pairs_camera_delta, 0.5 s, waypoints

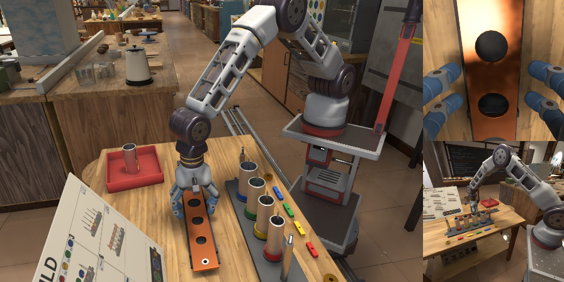R -46 184 781, 2 88 48, -98 10 -14, 67, tips 18 -40 147, 18 43 147, -18 42 147, -18 -42 147. Base. Camera 572, -2 -87 -48

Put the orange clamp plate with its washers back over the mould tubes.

position x=+0 y=+10 z=+5 grip=-28 thumb thumb_x=+0 thumb_y=+7 thumb_z=-1 index index_x=+0 index_y=-13 index_z=+0 middle middle_x=+0 middle_y=-13 middle_z=-1 ring ring_x=+0 ring_y=+13 ring_z=-1 | base forward=+0 left=+0 turn_left=+0.0
